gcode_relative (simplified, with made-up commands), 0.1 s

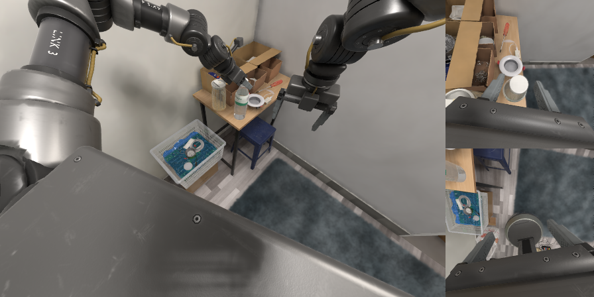R 484 -46 260, 0 -1 -100, -1 -100 1, 110. L 680 174 206, 56 -41 -72, -58 -81 0, 62. Camera 113 28 594, 49 21 -85, 40 -92 0

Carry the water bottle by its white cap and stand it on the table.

T2 G91 G1 X-3.7 Y2.8 Z4.2 A0.0 B0.0 C0.0 S71.7
